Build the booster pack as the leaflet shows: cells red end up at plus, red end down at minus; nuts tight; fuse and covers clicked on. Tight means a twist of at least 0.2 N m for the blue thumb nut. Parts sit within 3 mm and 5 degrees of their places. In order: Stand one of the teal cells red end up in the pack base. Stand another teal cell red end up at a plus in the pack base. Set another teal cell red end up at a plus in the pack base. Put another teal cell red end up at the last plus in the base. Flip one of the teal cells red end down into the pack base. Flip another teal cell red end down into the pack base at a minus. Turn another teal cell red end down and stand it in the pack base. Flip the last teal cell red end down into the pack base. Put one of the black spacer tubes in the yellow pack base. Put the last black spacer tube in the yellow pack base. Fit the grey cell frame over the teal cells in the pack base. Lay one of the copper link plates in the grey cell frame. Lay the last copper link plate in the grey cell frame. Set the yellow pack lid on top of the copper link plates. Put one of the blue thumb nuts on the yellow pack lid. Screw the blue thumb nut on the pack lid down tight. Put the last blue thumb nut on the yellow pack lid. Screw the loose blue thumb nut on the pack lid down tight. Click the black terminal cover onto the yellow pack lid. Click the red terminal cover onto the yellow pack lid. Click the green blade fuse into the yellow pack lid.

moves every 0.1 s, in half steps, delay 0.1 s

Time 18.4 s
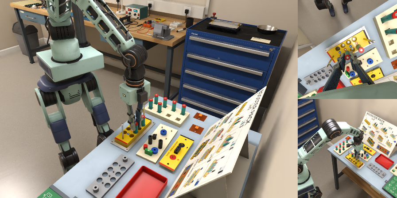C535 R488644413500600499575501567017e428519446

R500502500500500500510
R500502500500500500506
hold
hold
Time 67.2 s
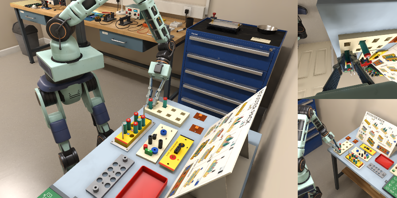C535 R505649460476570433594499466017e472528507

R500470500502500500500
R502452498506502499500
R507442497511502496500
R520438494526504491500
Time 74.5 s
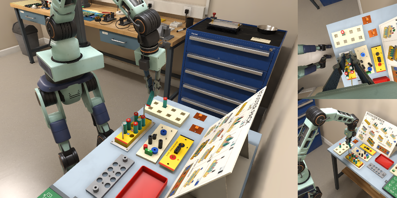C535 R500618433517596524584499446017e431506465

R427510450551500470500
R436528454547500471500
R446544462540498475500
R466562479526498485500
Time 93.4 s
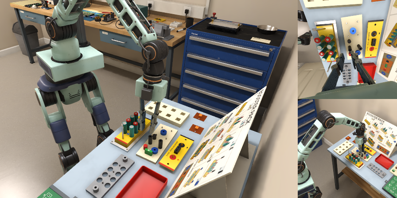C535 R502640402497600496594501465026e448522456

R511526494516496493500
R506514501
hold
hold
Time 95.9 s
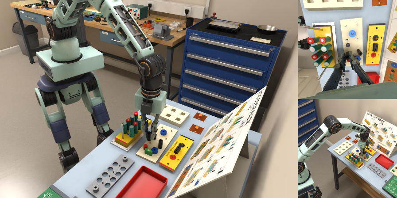C535 R500644402499600500594500466014e446525452

R440434502
R434432503502498500500
R430436502502498502500
R434450503502498502500
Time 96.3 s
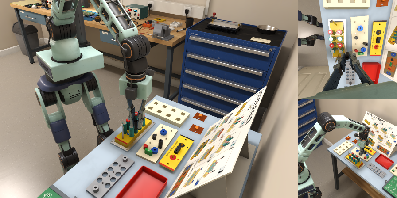C535 R484628403500600499595500468014e434512457

R444466503
R461488500500498502500
R480504500e484496497
R492506500e491500494
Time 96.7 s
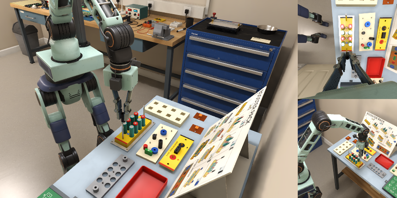C535 R477625403499600499595501469014e429508460

R498502500e498500498
hold
hold
hold
R500504500500500498500
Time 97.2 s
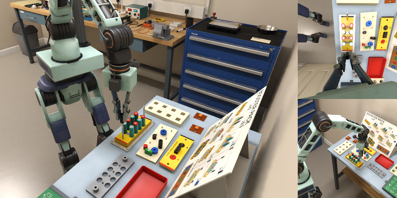C535 R476626403499600499595501469014e428508459

R500510500
R500512500
R500512500
R500512500
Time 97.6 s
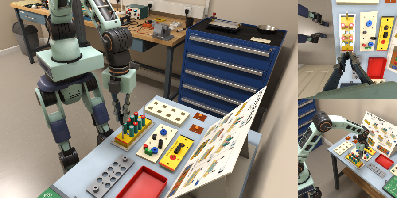C535 R476628403500600500595500469014e428509458

R500512500
R500510500
R500506500
hold
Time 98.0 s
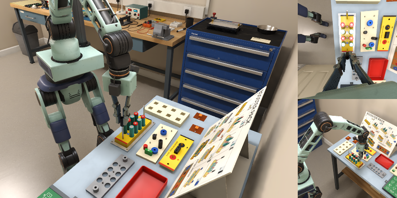C535 R476630403500600500595500469014e429510458

hold
R500512500
R500524500
R500538500
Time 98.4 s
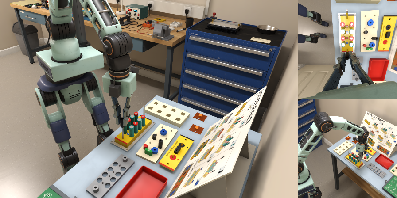C535 R476633403500600500595500469014e430511457

R500546500
R500552500
R500550500
R500540500
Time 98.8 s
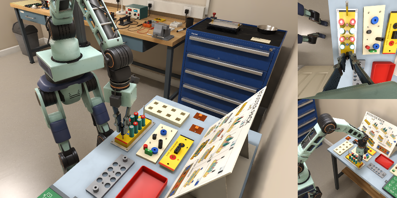C535 R476643403500600500595500469014e433515453

R500528500
R500514500
hold
hold
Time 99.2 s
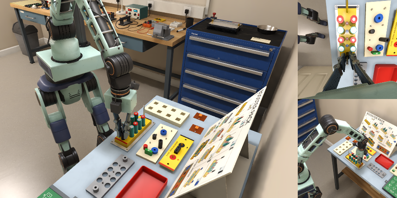C535 R476647403500600500595500469014e434517451

R500500500500500500510
R500500500500500500508
hold
hold
R500492500
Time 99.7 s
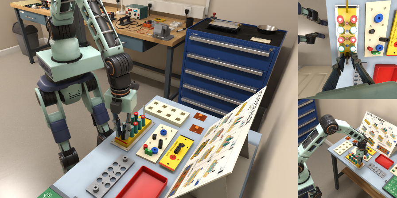C535 R476647403500600500595500469022e434517452

R500476500
R500458500
R500440500
R511430498502500500503
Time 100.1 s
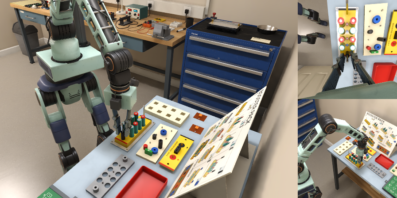C535 R476641403500600500595500469022e432513455

R529428496
R555448491
R582472486500502500500
R599502484500504502500
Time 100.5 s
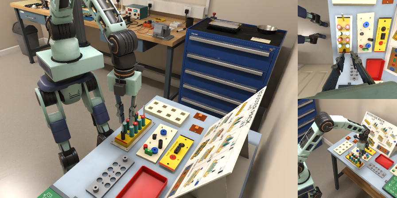C535 R485627402500600500595500469025e435513456

R604526482
R595546485500502500500
R580560486
R560560488498502498500
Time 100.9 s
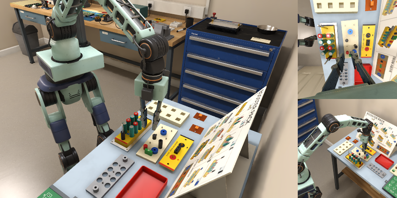C535 R508635398498600501594502467025e449529451

R532550492
R511530496
hold
R502502500
